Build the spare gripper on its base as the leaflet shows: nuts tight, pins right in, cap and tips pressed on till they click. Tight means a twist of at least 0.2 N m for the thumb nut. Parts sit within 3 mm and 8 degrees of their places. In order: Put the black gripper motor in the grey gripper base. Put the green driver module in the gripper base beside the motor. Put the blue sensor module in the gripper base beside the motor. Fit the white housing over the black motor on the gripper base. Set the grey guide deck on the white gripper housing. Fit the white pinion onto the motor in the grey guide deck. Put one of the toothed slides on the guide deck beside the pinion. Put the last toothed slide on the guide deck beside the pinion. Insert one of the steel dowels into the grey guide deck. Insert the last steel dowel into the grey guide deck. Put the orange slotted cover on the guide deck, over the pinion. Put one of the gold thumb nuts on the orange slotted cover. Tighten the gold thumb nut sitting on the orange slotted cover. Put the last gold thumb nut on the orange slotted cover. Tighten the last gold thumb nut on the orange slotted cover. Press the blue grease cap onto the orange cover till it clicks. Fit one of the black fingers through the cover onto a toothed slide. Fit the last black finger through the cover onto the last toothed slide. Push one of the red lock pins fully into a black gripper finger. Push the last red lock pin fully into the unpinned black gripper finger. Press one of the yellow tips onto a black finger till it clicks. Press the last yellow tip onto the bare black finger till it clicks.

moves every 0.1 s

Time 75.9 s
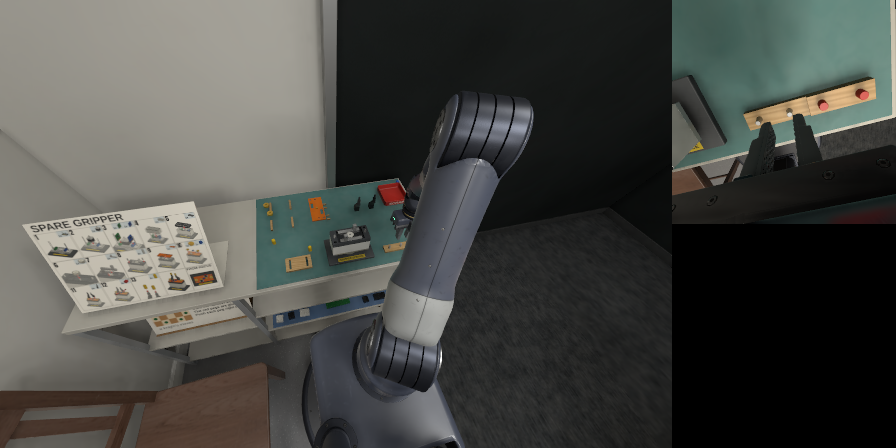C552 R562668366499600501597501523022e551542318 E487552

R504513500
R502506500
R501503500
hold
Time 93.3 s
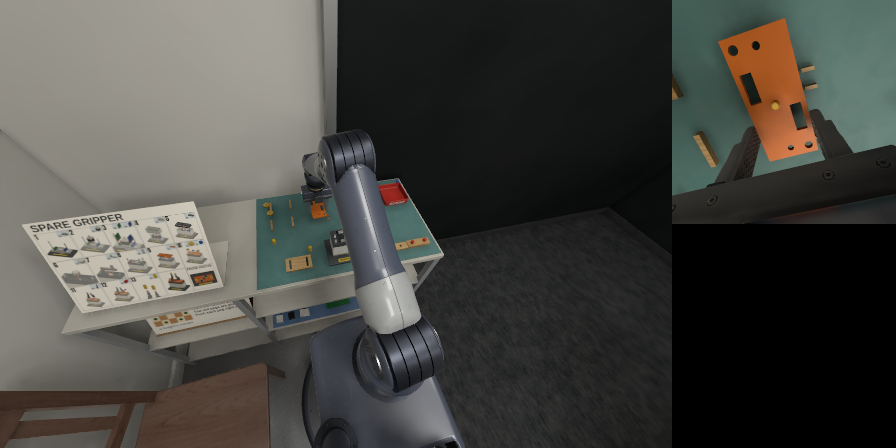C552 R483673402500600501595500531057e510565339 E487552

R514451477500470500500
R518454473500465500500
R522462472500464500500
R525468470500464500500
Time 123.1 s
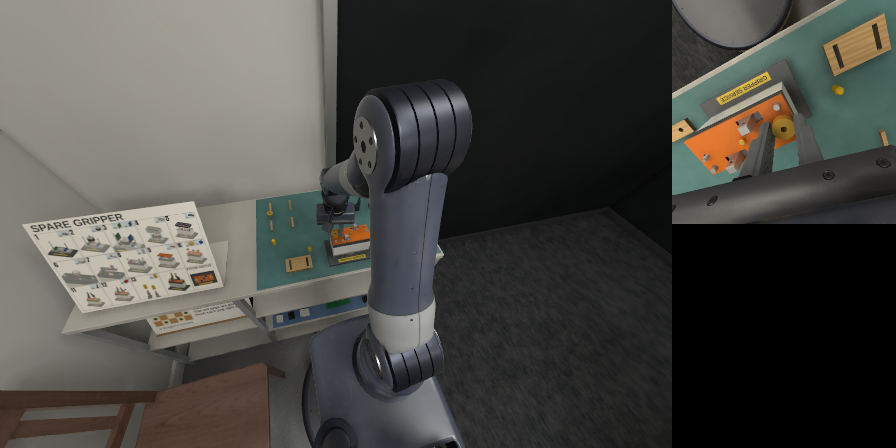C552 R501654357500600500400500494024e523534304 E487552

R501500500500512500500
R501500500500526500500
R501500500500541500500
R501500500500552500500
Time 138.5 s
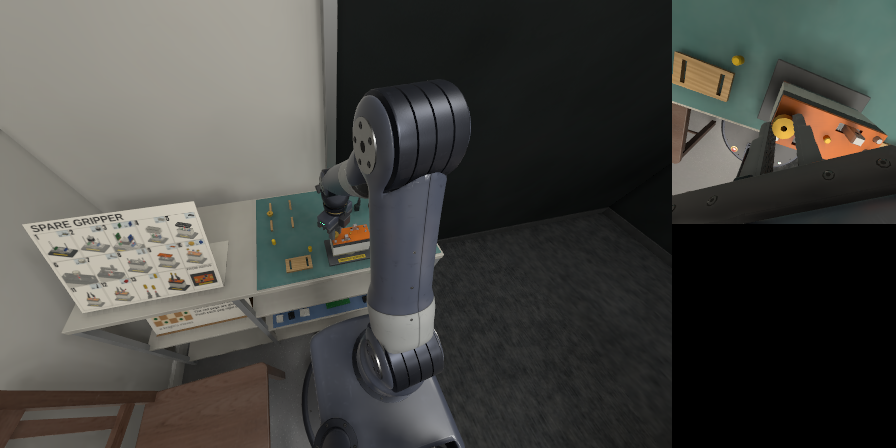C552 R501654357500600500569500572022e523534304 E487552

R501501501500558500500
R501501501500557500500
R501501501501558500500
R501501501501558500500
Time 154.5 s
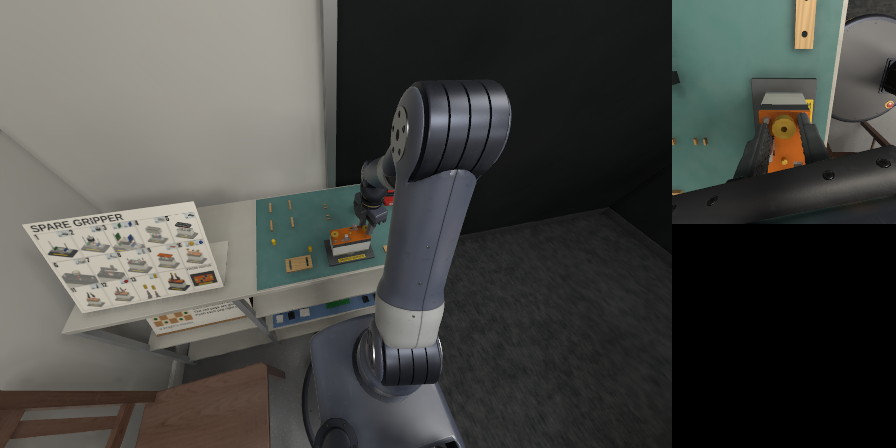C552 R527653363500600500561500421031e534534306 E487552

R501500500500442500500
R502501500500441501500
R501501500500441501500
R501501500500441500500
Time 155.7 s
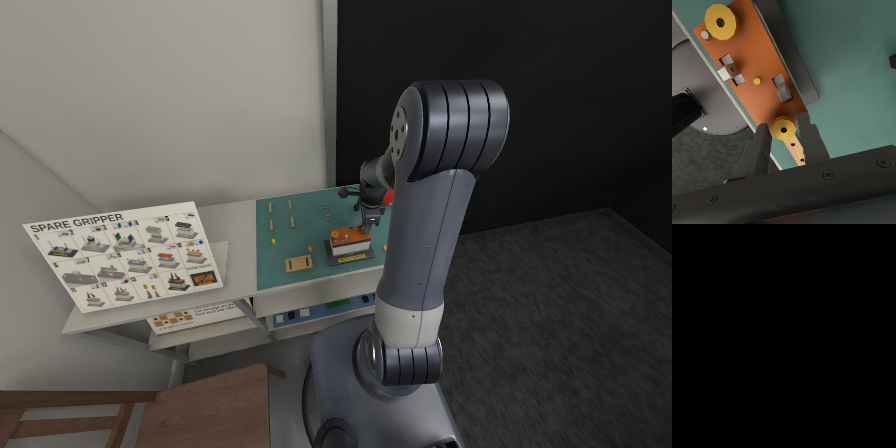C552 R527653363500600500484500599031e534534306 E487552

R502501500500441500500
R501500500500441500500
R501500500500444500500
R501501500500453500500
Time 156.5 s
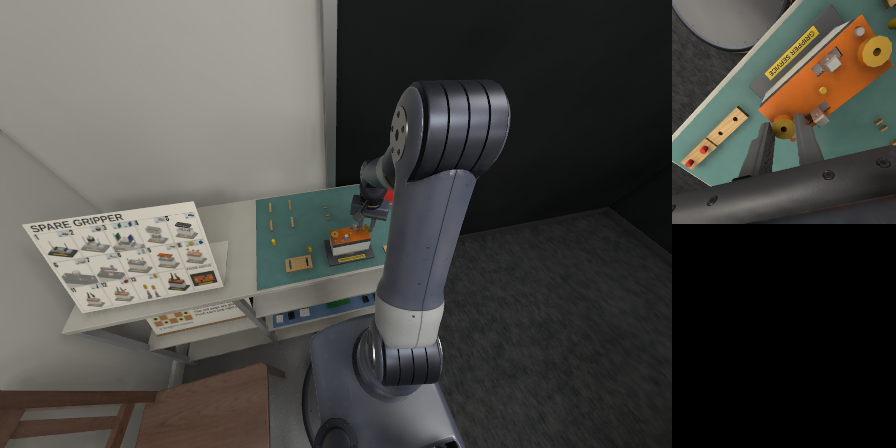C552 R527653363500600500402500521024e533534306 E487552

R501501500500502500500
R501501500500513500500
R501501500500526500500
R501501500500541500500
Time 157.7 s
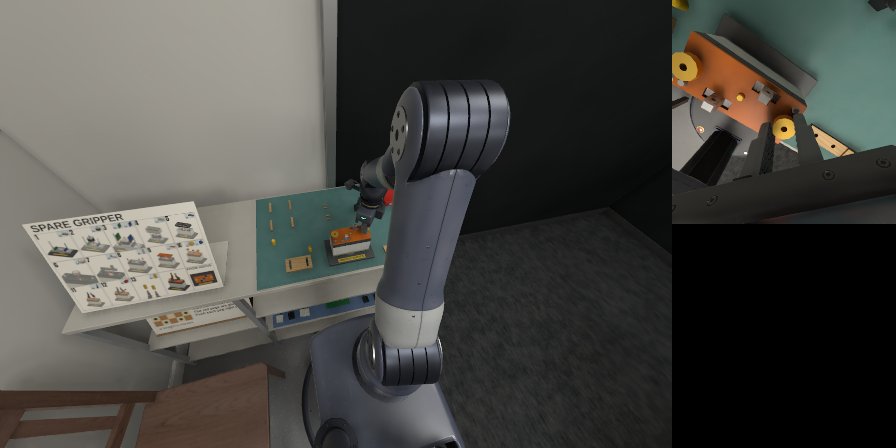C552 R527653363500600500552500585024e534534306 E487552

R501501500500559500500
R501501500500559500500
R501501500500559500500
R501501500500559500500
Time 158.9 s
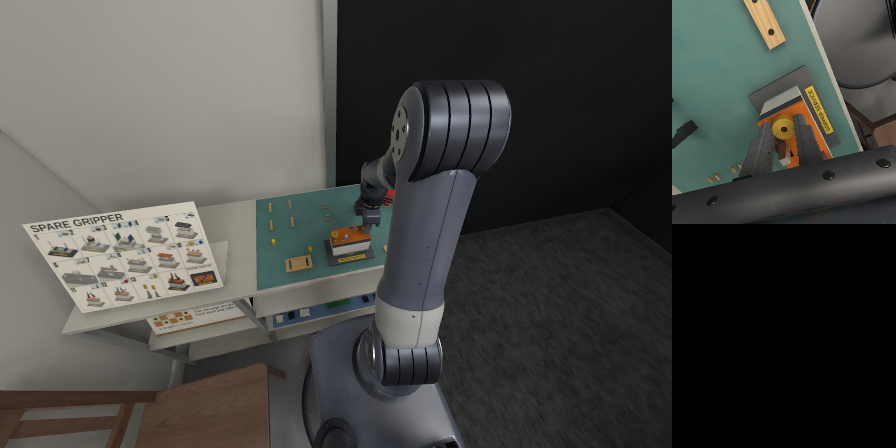C552 R527653363500600500504500400024e534534306 E487552

R501501500500558500500
R501501500500559500500
R501501500500557500500
R501501500500547500500
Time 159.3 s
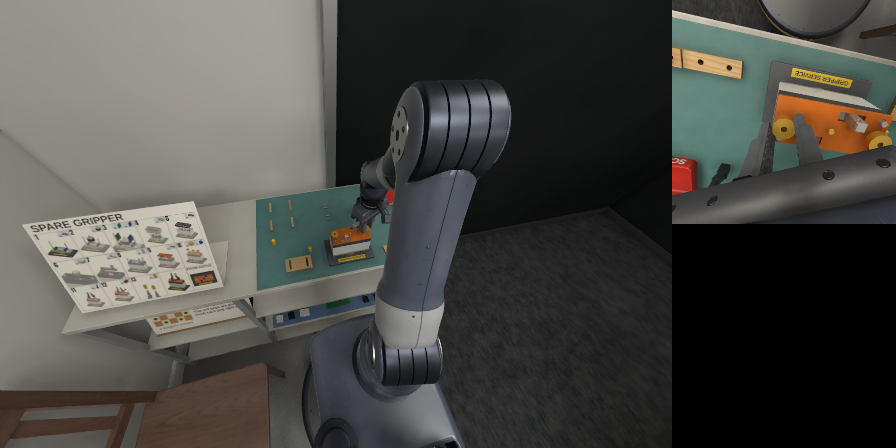C552 R527653363500600501419500441024e534534306 E487552

R501501500500534500500
R501501500500518500500
hold
hold
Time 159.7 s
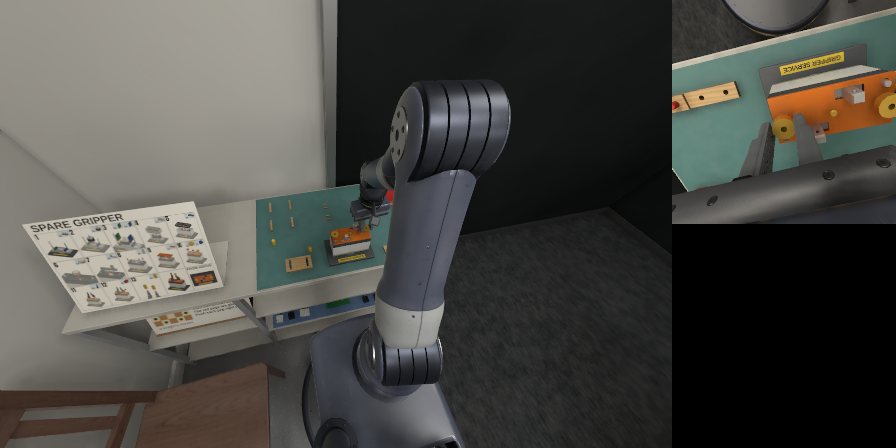C552 R527653363500600501405500470024e534534306 E487552

R501501500500500500510
R501501500500500500507
hold
hold
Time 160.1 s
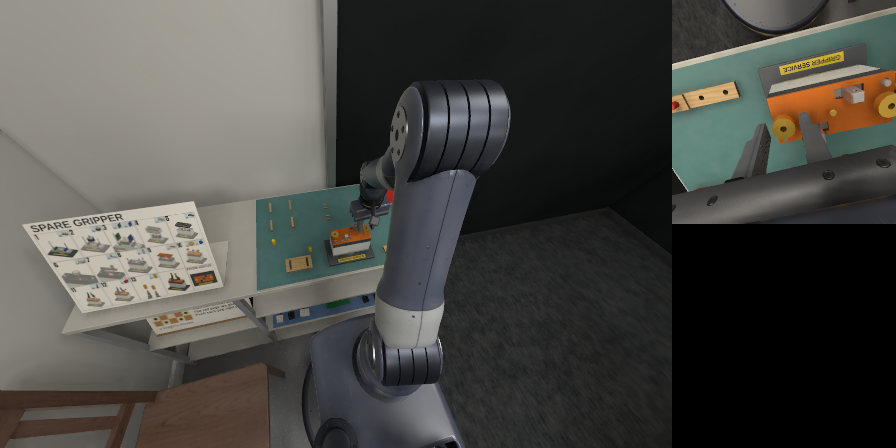C552 R527653363500600501405501470034e534534306 E487552

R501501500500498500500
R501501500500487500500
R501501500500474500500
R502501500500460500500
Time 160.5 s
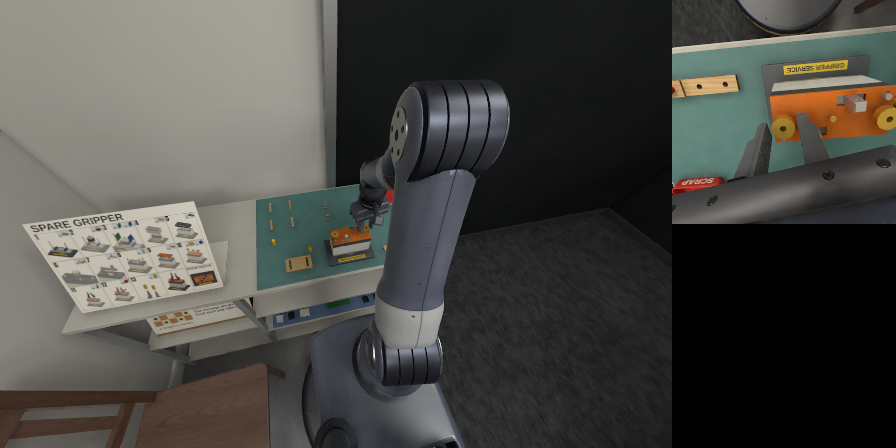C552 R527653363501600501412501452031e533534306 E487552

R502501500500448501500
R501501499500442501500
R501500499500441500500
R501500500500440500500
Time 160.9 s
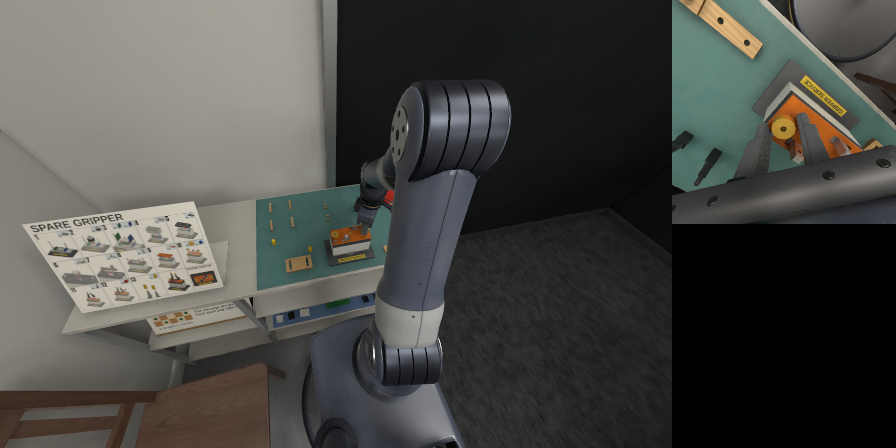C552 R527653363500600501476501403031e534534306 E487552

R501501500500441500500
R501501500500441500500
R501501500500442500500
R502501500500441500500
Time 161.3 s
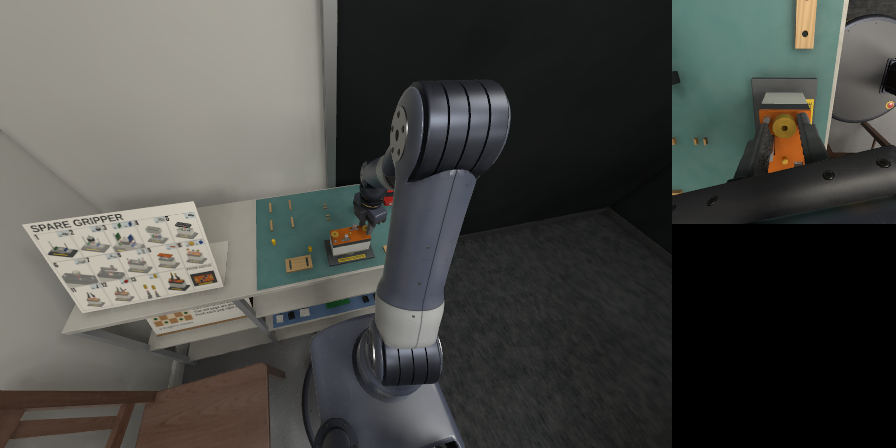C552 R527653363500600500560500420031e534534306 E487552

R502501500500441501500
R501501500500441501500
R501501499500441500500
R501501499500441500500
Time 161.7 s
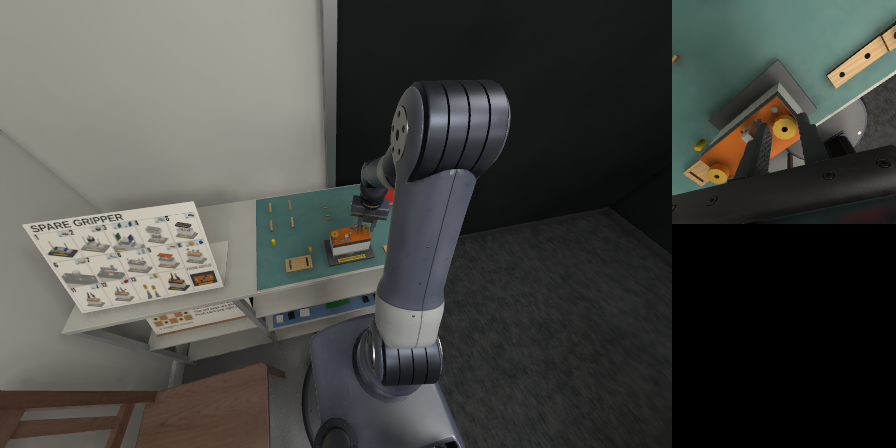C552 R527653363499600500600501496031e534534306 E487552

R501501500500440500500
R501501500500441500500
R501501500500442500500
R502500500500442500500
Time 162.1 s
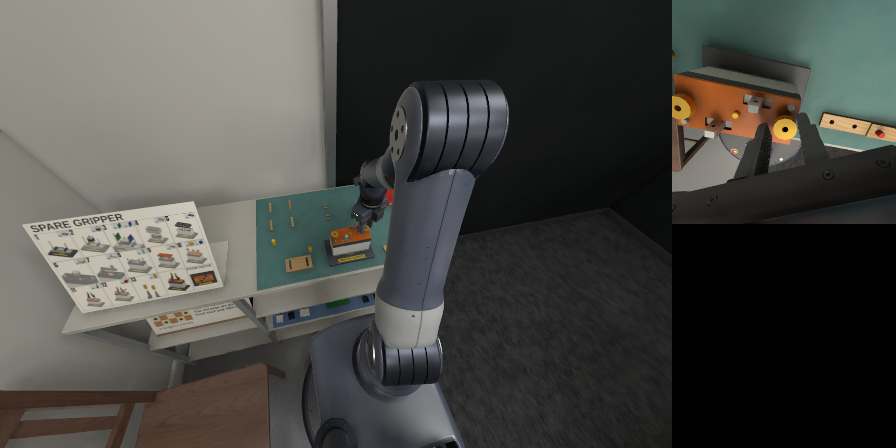C552 R527653363500600500566500575031e534534306 E487552

R502500500500441500500
R502501500500442501500
R501501500500441501500
R501501500500442500500
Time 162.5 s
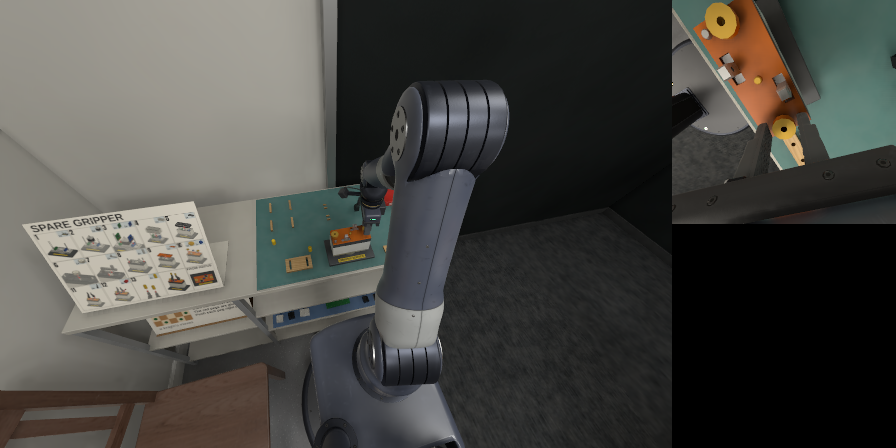C552 R527653363500600499484501599031e534534306 E487552

R501501500501441500500
R501501500501440500500
R502501500500444500500
R502501499500453500500
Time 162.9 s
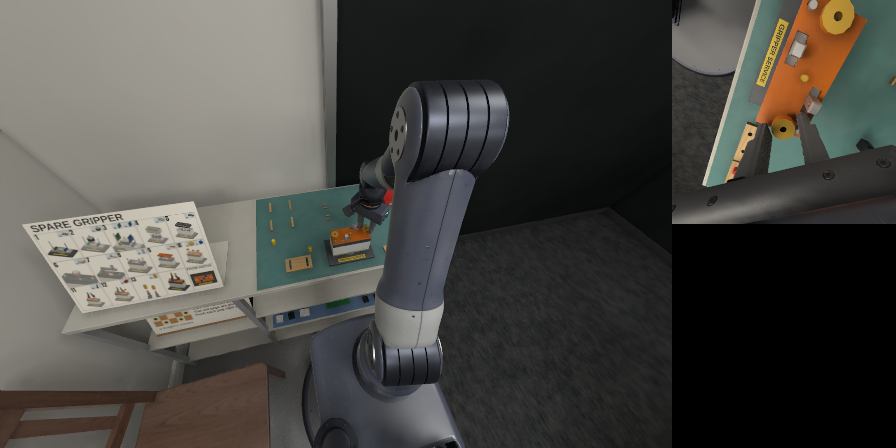C552 R527653364501600500414501551031e533534306 E487552

R501501500500467501469
R501500500500482501500
R501501500500494500500
hold
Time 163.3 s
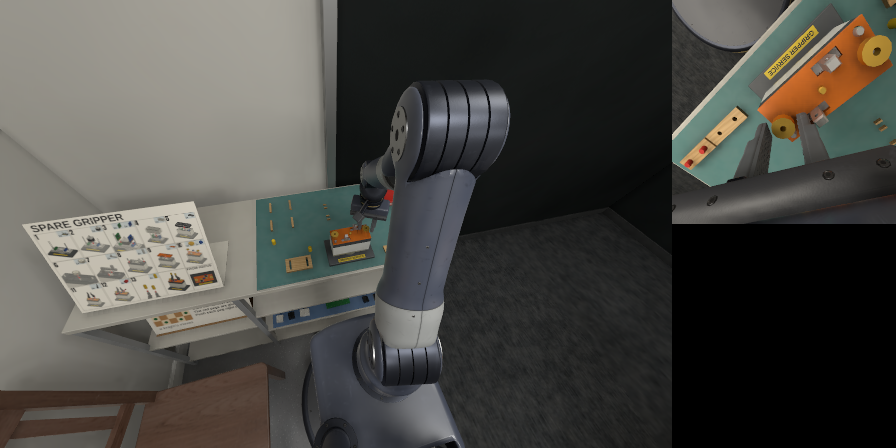C552 R527653364500600500402500521031e533534306 E487552

hold
hold
hold
hold
R501501500500502500500
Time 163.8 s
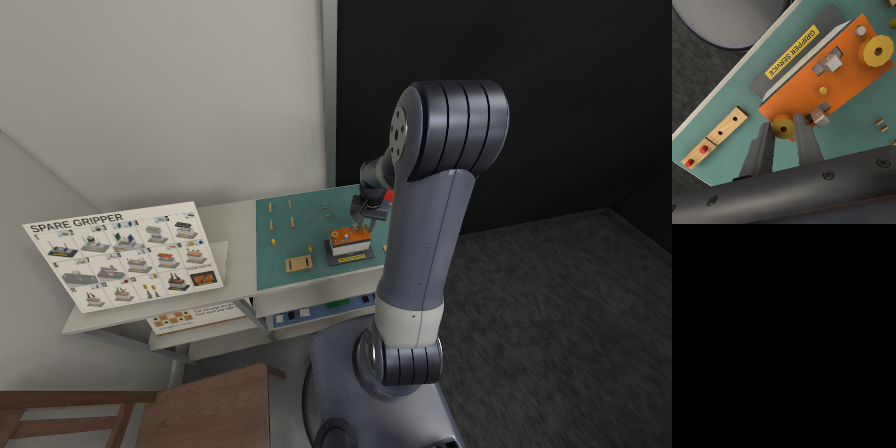C552 R527653363501600500402501522024e533534306 E487552

R501501500500512500500
R501501500500525500500
R501501500500541500500
R501501500500553500500
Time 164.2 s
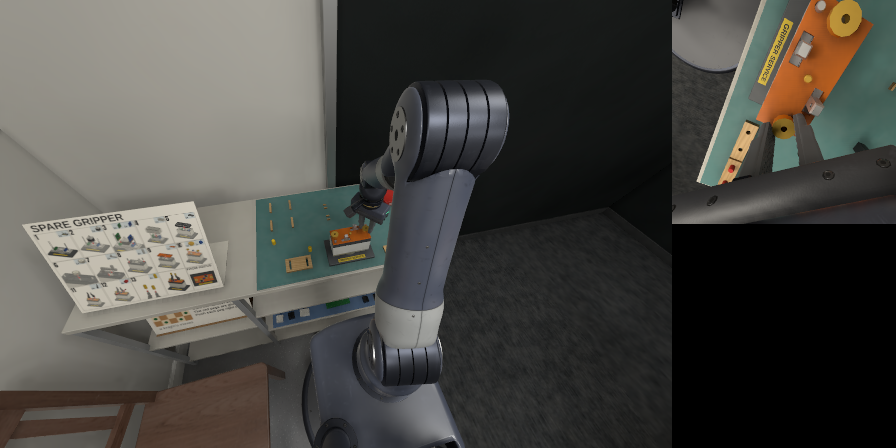C552 R527653363501600500422501563024e533534306 E487552

R501501500500558500500
R501501500500560500500
R501501500500559500500
R500501500500559500500
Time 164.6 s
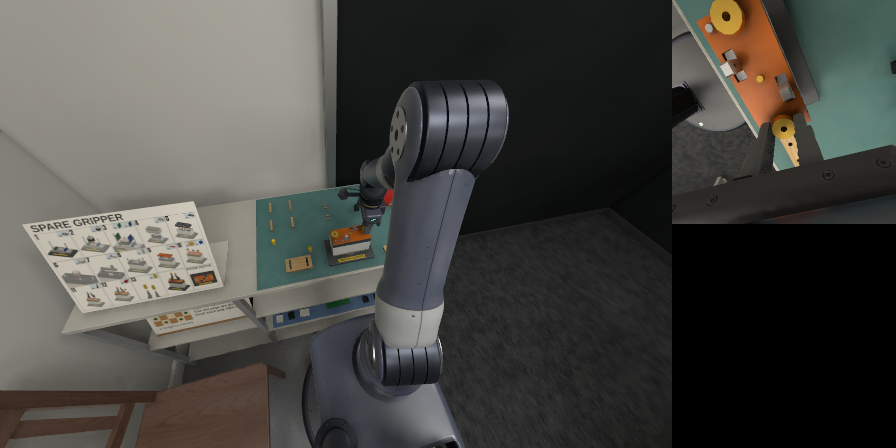C552 R527653363501600500500500600024e533534306 E487552

R500501500500558500500
R500501500500559500500
R500501500500559501500
R501501500500559501500
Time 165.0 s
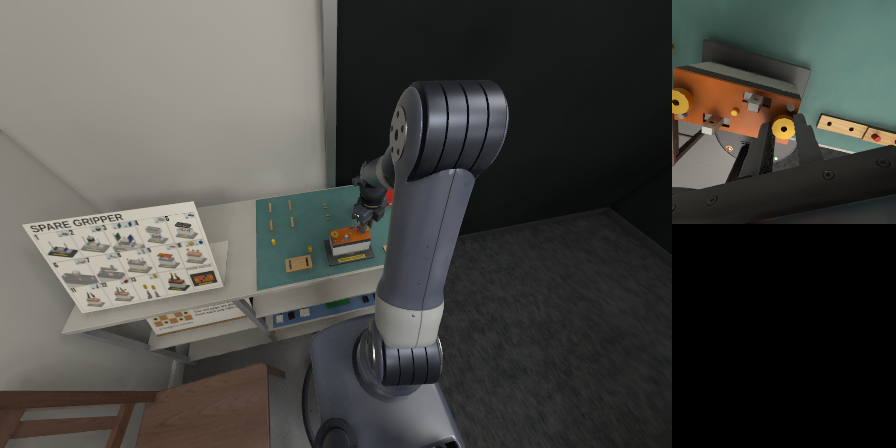C552 R527653363500600499577500564024e533534307 E487552

R501501500500559500500
R501501500500560500500
R501501500500559500500
R501501500500558500500
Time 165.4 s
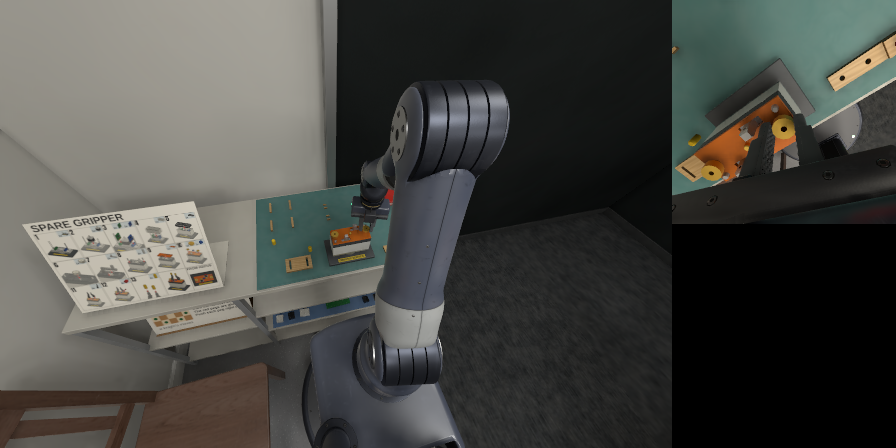C552 R527653363499600500598500480024e534534306 E487552

R501501500500559500500
R501501500500558500500
R501501500500559500500
R501501500500560500500
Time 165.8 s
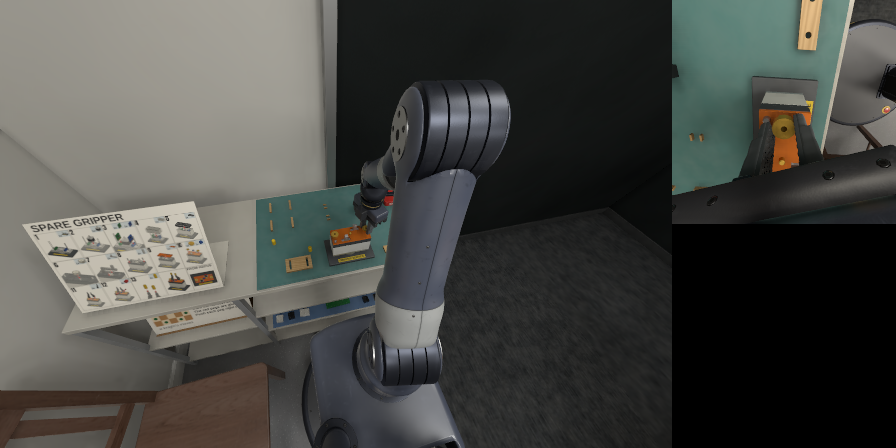C552 R527654363499600500546501411024e534534306 E487552

R501501500500559500500
R501501500500558500500
R501501500499559500500
R501501500499559500500
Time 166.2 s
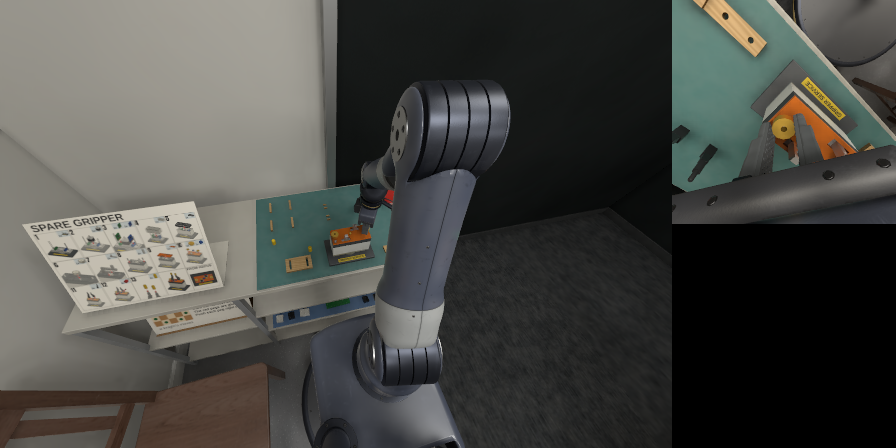C552 R527654363500600500461500408024e534534306 E487552

R501501500500559500500
R501501500500557500500
R501501500500547500500
R501501500500533500500
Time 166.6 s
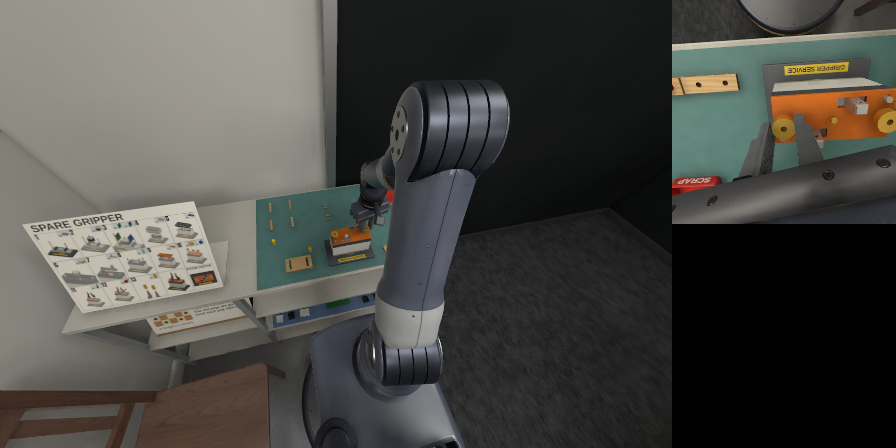C552 R527654363500600501408500460024e534534306 E487552

R501501500500518500500
hold
hold
hold
R501501500500500500510
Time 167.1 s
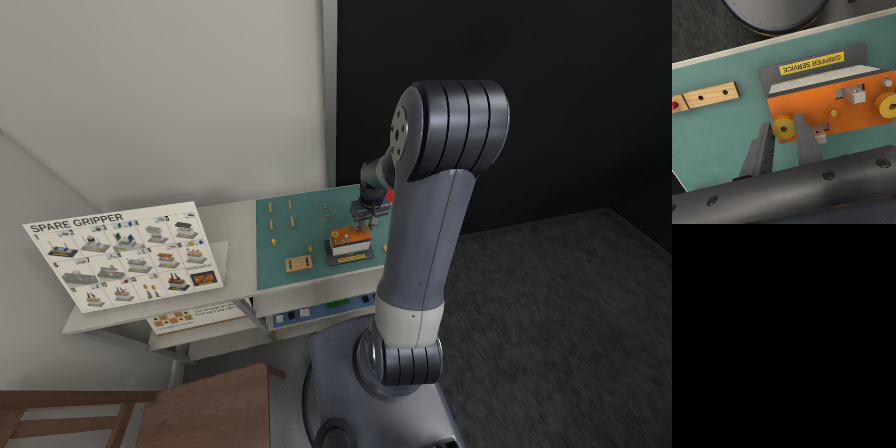C552 R527654363500600501405500470024e534534306 E487552

R501501500500500500507
hold
hold
R501500499500493500500
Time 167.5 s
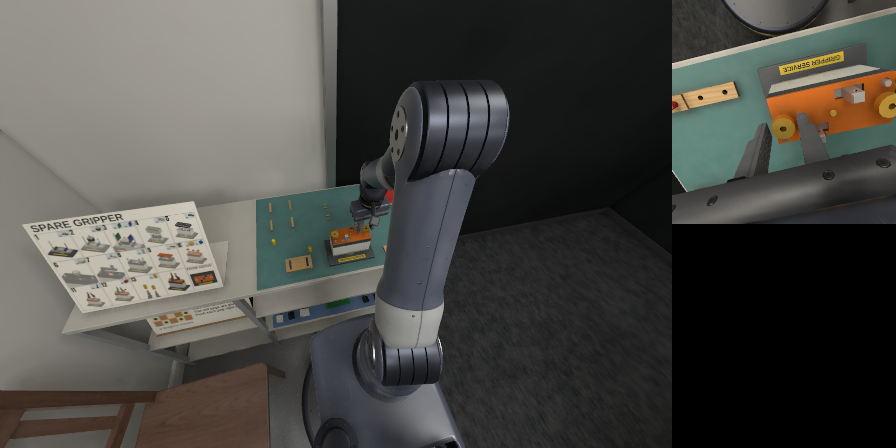C552 R527654364500600501405500470031e534534306 E487552

R501500499500482500500
R502501500500467500500
R502501500500452500500
R501501500500444500500
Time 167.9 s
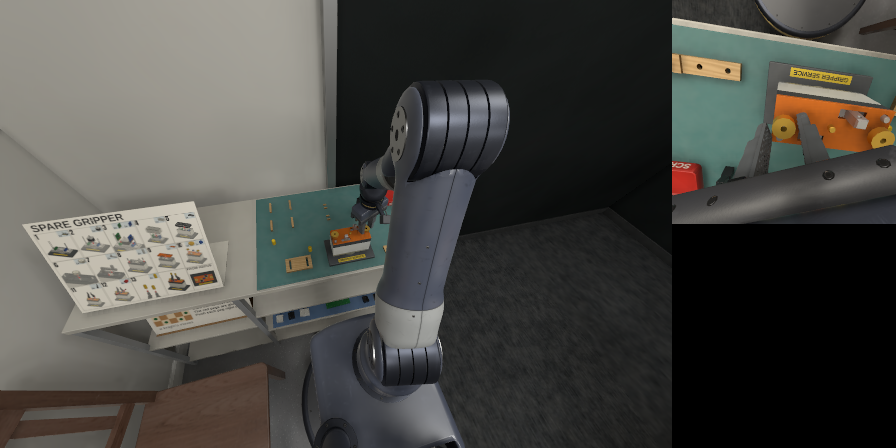C552 R527653363500600501429501429031e534534306 E487552

R501501500500442500500
R501501500500442501500
R501501500500441501500
R502501500500440500500
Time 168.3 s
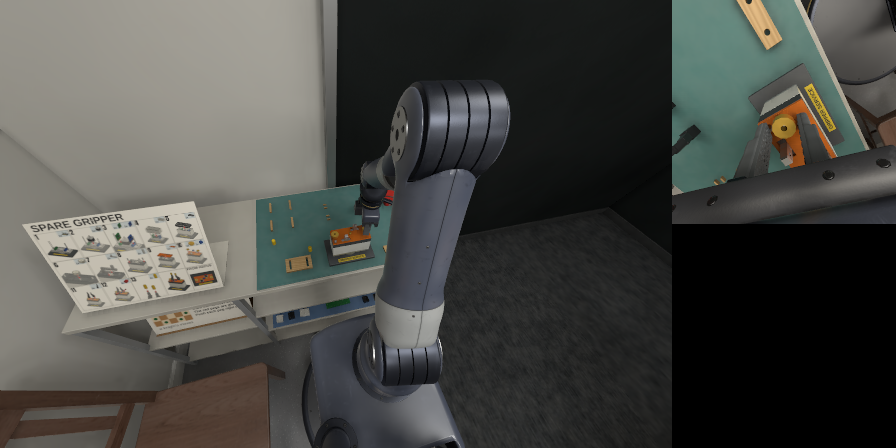C552 R527654363500600501510501400031e534534306 E487552

R501501500500441500500
R501501499500441500500
R501501499500441500500
R502500500500441500500
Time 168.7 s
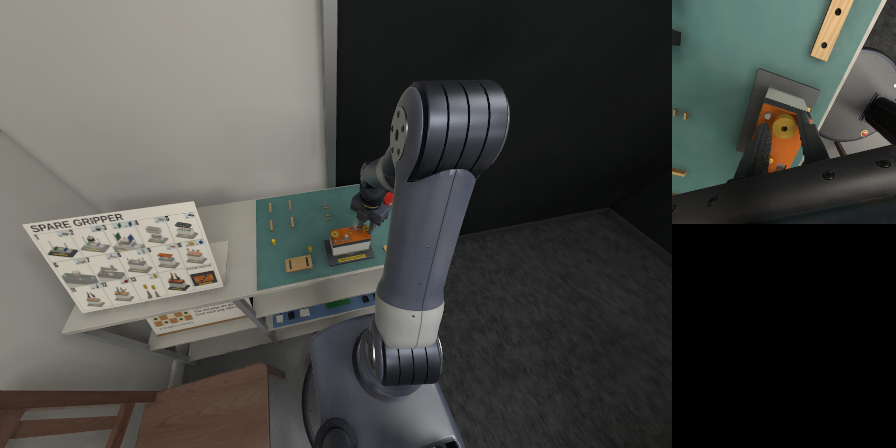C552 R527654363500600500583500445031e534534306 E487552

R502500500500442501500
R501501500500441501500
R501501500500441500500
R501501500500442500500
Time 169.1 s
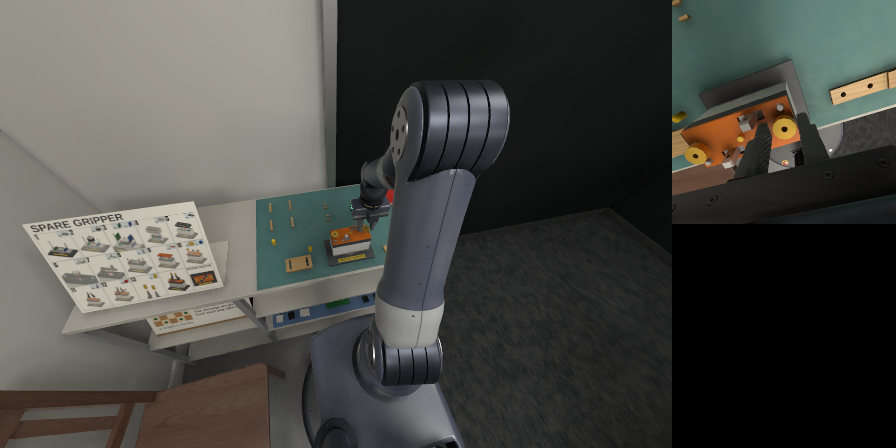C552 R527653363500600500596500529031e534534306 E487552

R501501500500441500500
R502501500500442500500
R501501500500441500500
R501501500500440500500
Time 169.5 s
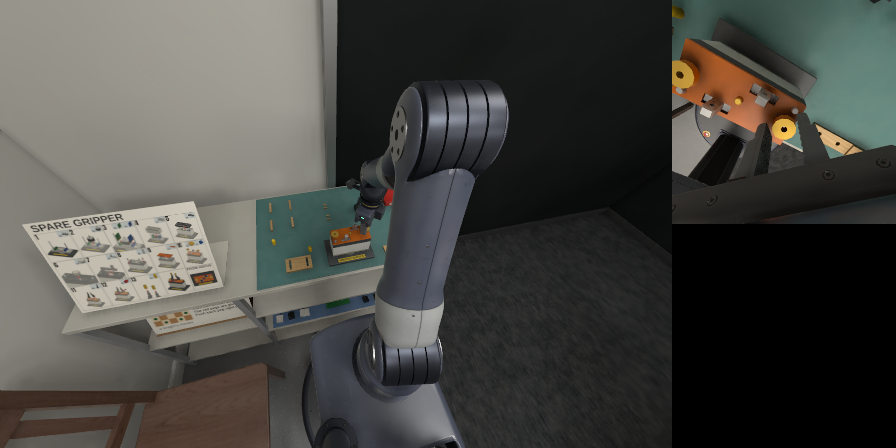C552 R527653363500600499538500592031e534534307 E487552

R501501500500441500500
R502501499500442501500
R502501499500441501500
R502501500501441500500
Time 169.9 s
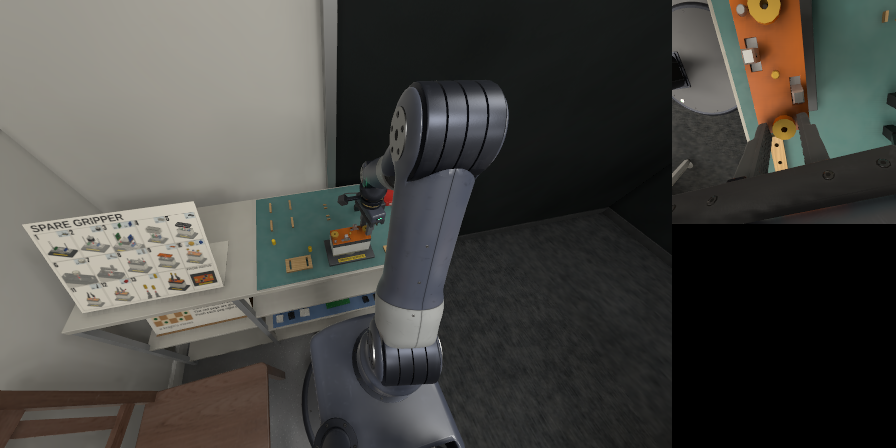C552 R527654363500600499452501588031e534534307 E487552

R501501500501442500500
R501500500500448500500
R501500500500460500500
R501501500500475500469
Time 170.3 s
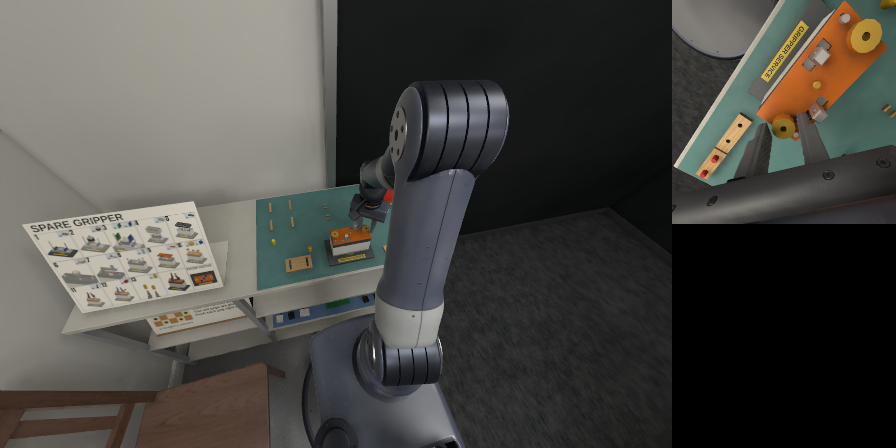C552 R527653363501600500405501531031e533534306 E487552

R501501499500489500500
hold
R501501500
R501501500500507501500
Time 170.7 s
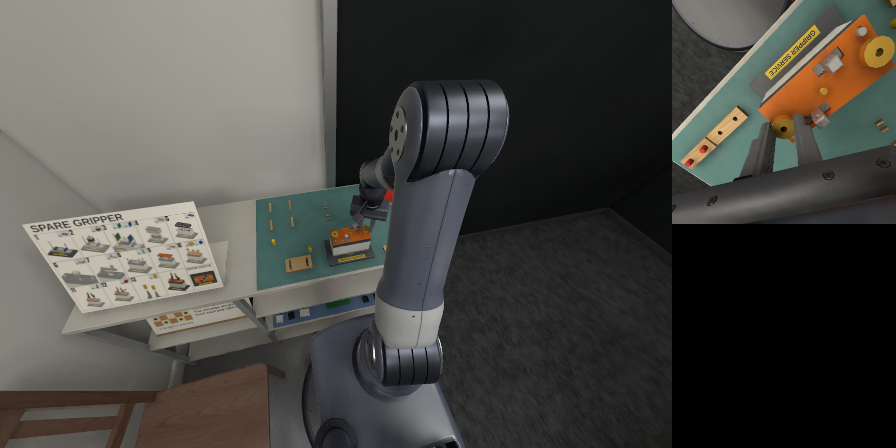C552 R527654363501600500402501521022e533534306 E487552

R501501500500519501500
R501501500500534500500
R501501500500548500500
R501501500500556500500
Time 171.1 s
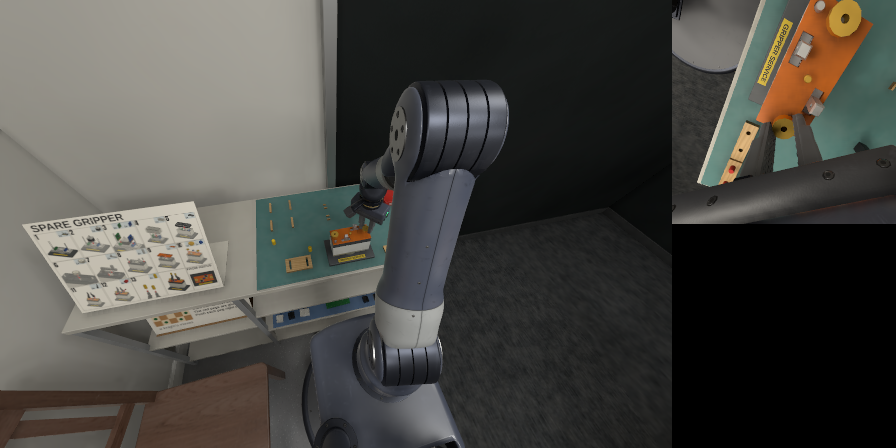C552 R527654363501600500423500564022e533534306 E487552

R501501500500558500500
R501501500500559500500
R501501500500558500500
R501501500500558500500
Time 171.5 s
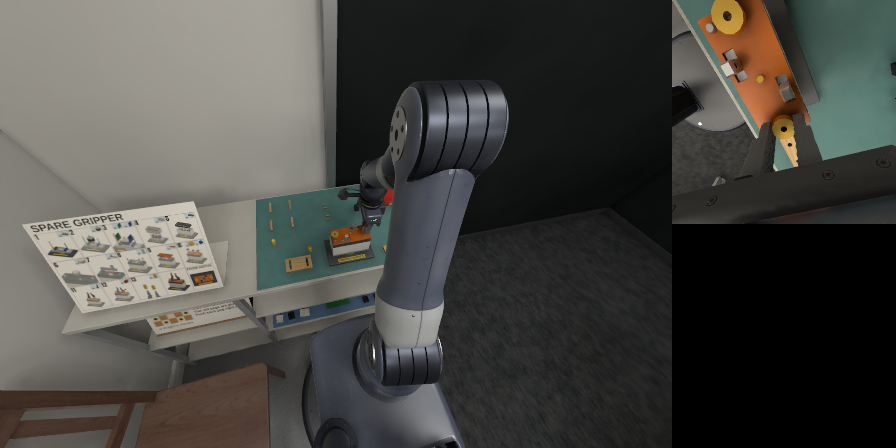C552 R527654363500600500499500600022e533534306 E487552

R501501500500560500500
R501501500500560500500
R501501500500558500500
R501501500500559500500
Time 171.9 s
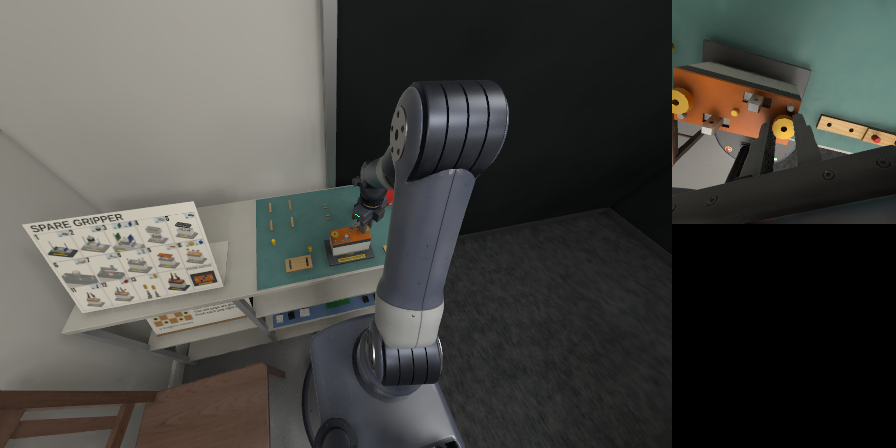C552 R527654363500600500577500564022e534534307 E487552

R501501500500560500500
R501501500500558500500
R501501500500558500500
R501501500500560500500
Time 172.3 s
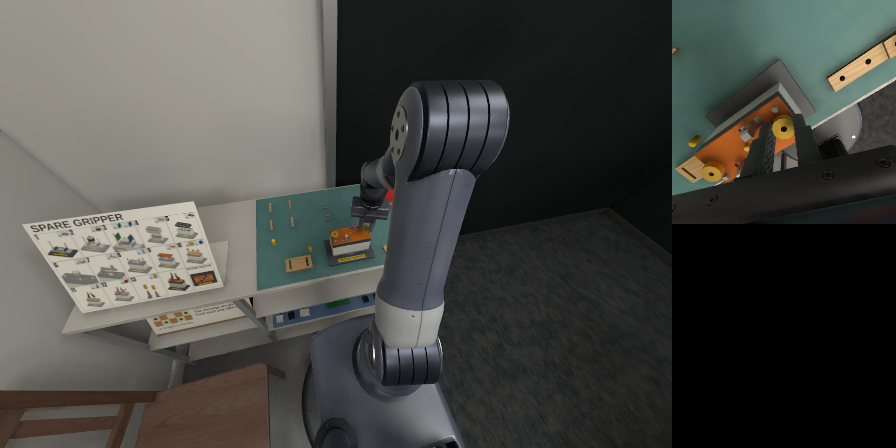C552 R527654363500600500598500480022e534534306 E487552

R501501500500558500500
R501501500500559500500
R501501500500559500500
R501501500500559500500
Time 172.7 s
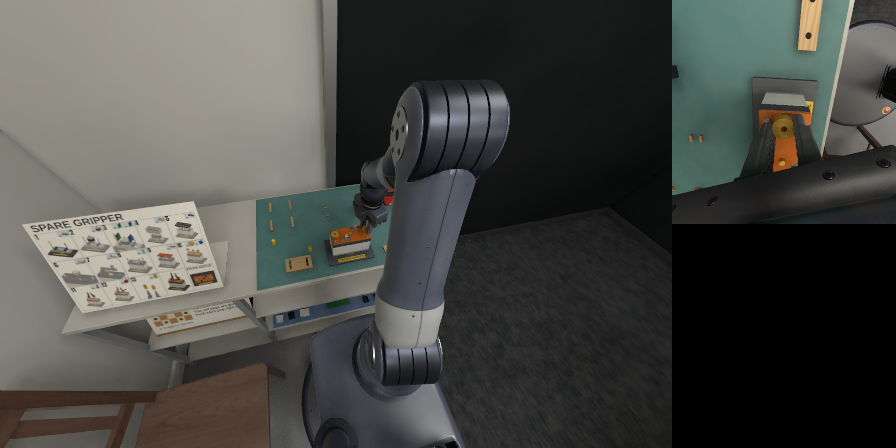C552 R527654363500600501546501411022e534534306 E487552

R501501500500559500500
R501501500500560500500
R501501500500558500500
R501501500500559500500
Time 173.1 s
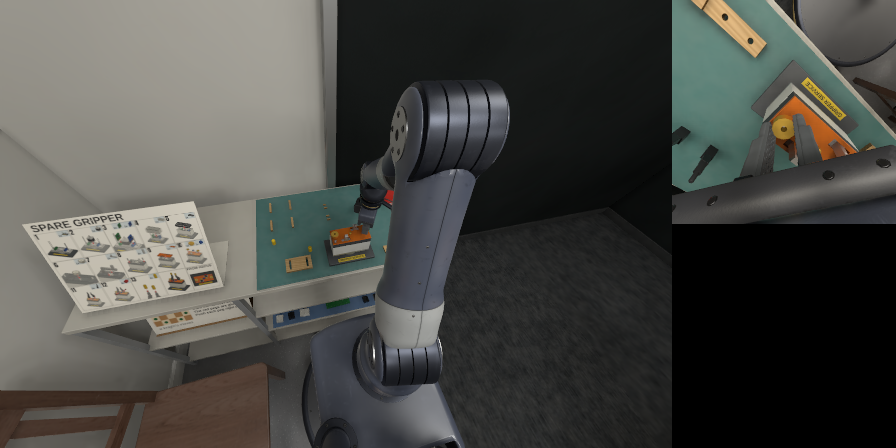C552 R527654363500600501461501408022e534534306 E487552

R501501500500558500500
R501501500500552500500
R501501500500540500500
R501501500500526500500
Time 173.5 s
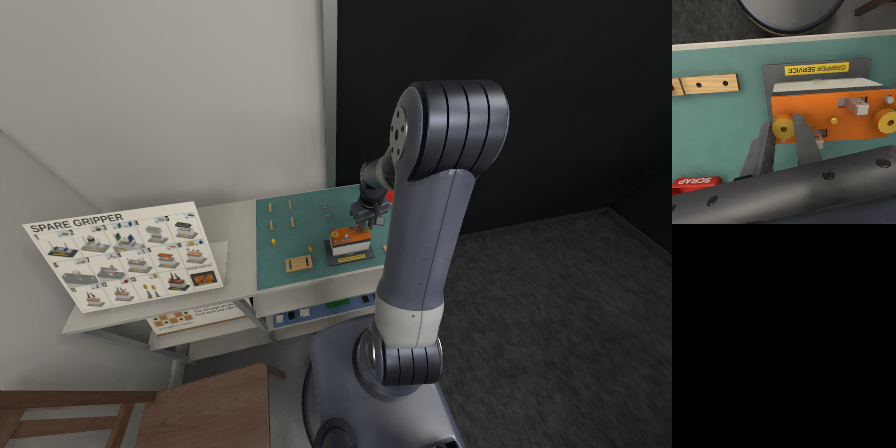C552 R527654363500600501408501460022e533534306 E487552

R501501500500511500500
hold
hold
R501501500500500500510
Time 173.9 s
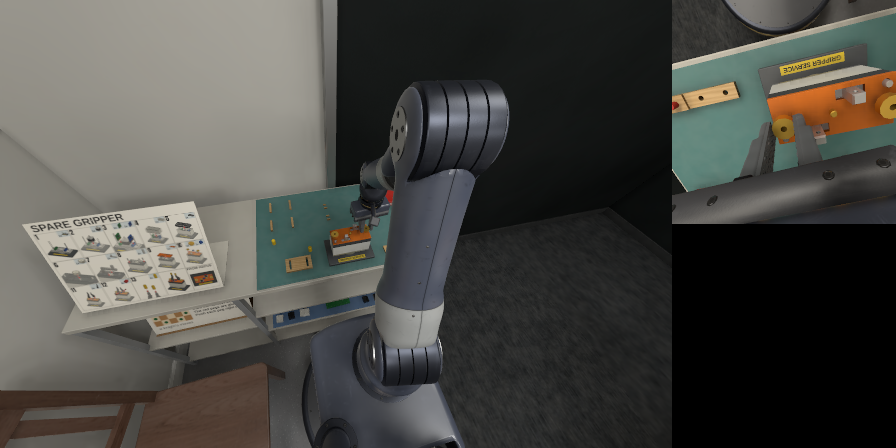C552 R527654363500600501405501470022e533534306 E487552

R501501500500500500509
hold
hold
R501501500500497500500
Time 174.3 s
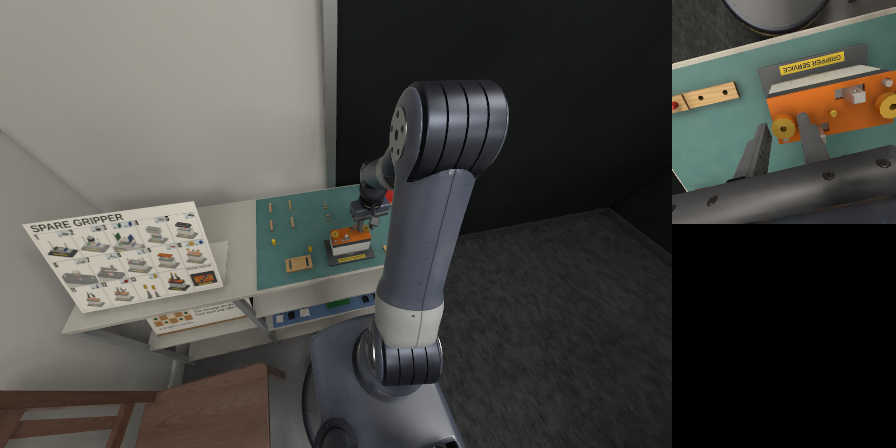C552 R527654363500600501405501469031e533534306 E487552

R501501500500483500500
R501501500500467500500
R502501499500453501500
R502501499500445501500
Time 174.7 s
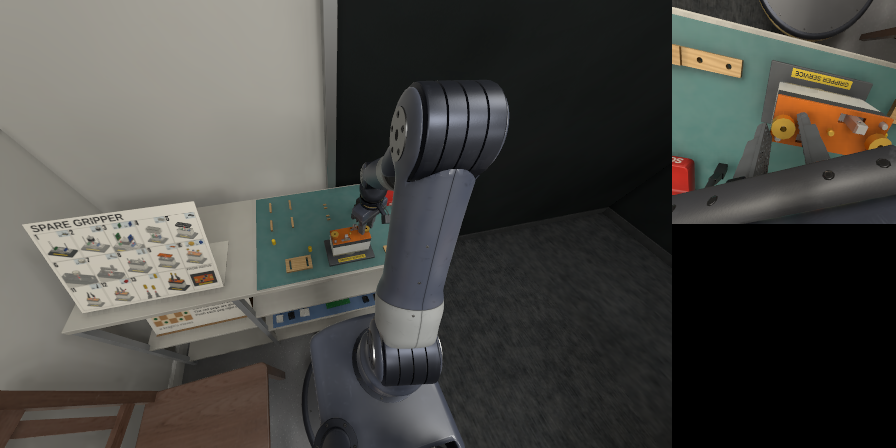C552 R527654363500600501435500424031e534534306 E487552

R501500500500441500500
R501500500500441500500
R501501500500440500500
R502501500500441500500
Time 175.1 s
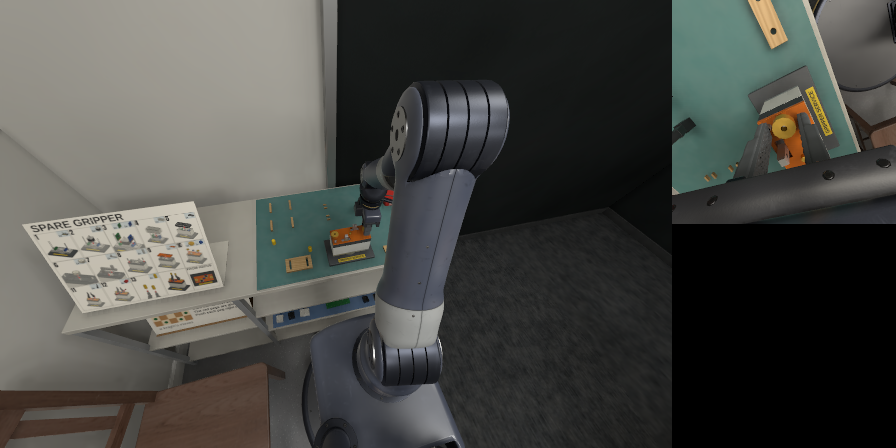C552 R527654363500600501518501402031e534534306 E487552

R501501500500442500500
R501501500500441501500
R501501500500441501500
R502501499500440500500
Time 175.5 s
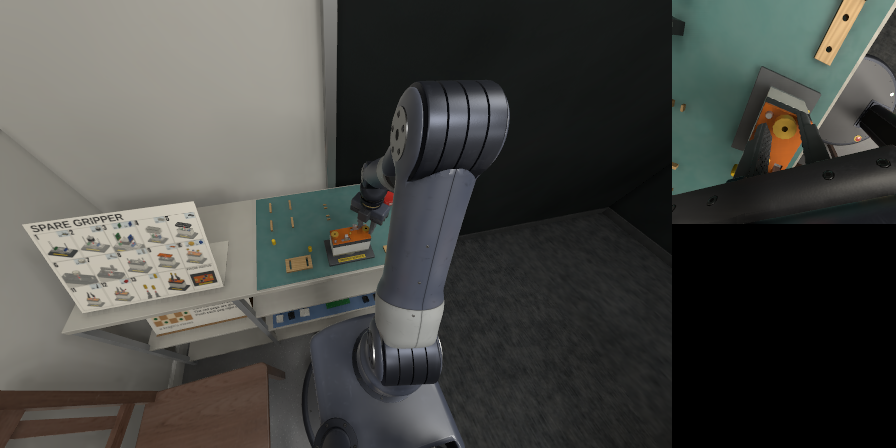C552 R527654364499600500588501452031e534534306 E487552

R501501499500441500500
R501501500500441500500
R501501500500441500500
R501501500500441500500
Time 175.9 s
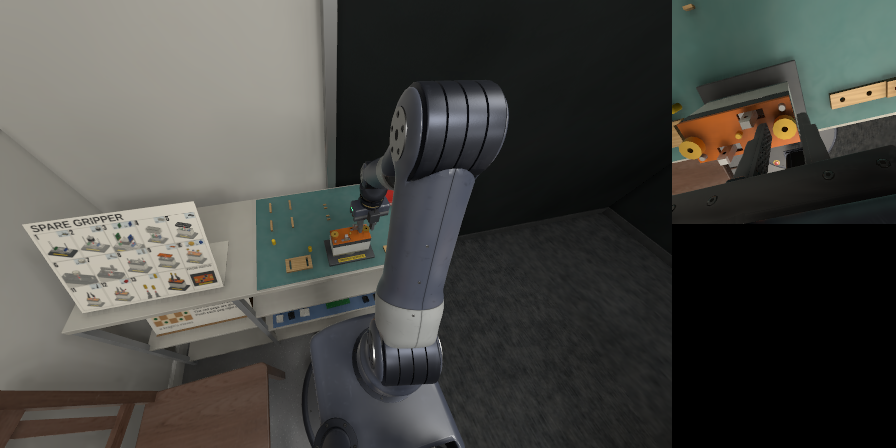C552 R527654363500600500593500537031e534534307 E487552

R502501500500441500500
R502501500500440500500
R501500500500441500500
R501500500500441500500
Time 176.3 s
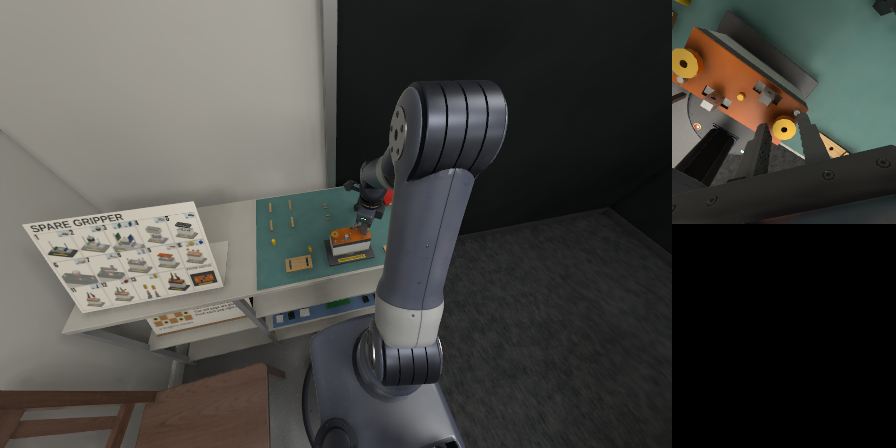C552 R527654363500600500529500596031e533534307 E487552

R502501499500442501500
R502501499500441501500
R501501500500441500500
R501501500500442500500
